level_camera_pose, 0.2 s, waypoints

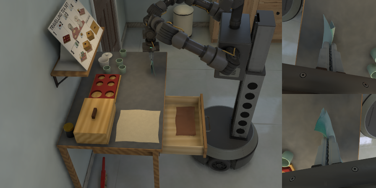R 1 1176 1773, 0 100 0, 100 0 -1, 2. L 0 1176 1612, 0 100 0, -100 0 1, 2. Base. Camera 2083, -4 68 73, 100 6 0
R500794693500600500600500499002 L500794653500600500400500501002 B500500500

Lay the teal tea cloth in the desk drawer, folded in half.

R500794693500600500600500499004 L500794653500600500400500502005 B500500550
